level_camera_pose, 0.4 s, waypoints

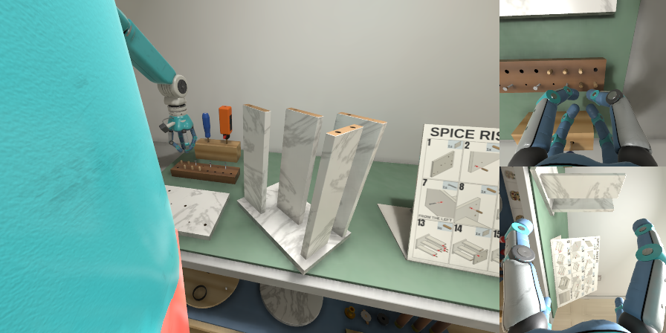R 278 231 -17, 9 1 100, 71 -71 -6, 126, tips 0 -86 115, 86 0 115, 0 86 115, -86 0 115. L -241 290 640, 0 100 1, -85 1 -52, 19, tips 0 16 123, 17 0 123, 0 -16 123, -16 0 123. Base. Head 59 30. Camera 399, 0 50 87, 100 0 0
R569558246509501600571429494126t500500500i500500500m500500500r500500500 L440572410500600501415501448019t500500500i500500500m500500500r500500500 B500500500 E500500

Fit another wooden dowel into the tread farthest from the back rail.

Rm500501499 L441587410499600501416500446019i499500500 E499500
